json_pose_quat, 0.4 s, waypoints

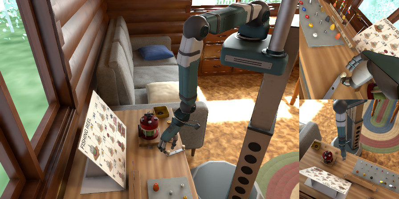R 261 411 45, 0 0 -100, 47 88 0, 30, tips 15 24 124, 21 69 125, 4 69 125. Base. Camera -72 1126 839, 44 -72 -54, -86 -51 -1
{"arm": {"position": [0.261, 0.411, 0.045], "rotation": [0.000, -0.242, -0.970, 0.001], "gripper": 0.030, "thumb": [0.015, 0.024, 0.124], "index": [0.021, 0.069, 0.125], "middle": [0.004, 0.069, 0.125]}, "base": [0.000, 0.000, 0.000]}

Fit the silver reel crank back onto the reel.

{"arm": {"position": [0.261, 0.411, 0.022], "rotation": [-0.001, -0.243, -0.970, 0.001], "thumb": [0.015, 0.025, 0.124]}}
